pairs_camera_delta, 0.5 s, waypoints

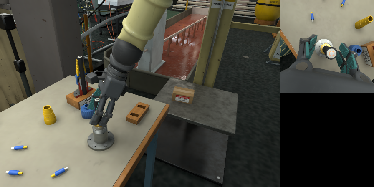R -140 65 615, -45 82 36, -31 -52 80, 70. Camera 513, 4 -85 -53

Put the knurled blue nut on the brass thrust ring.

position x=+45 y=-37 z=+8 rotation rx=+1.4 ry=-7.6 rz=-6.8 grip=+14
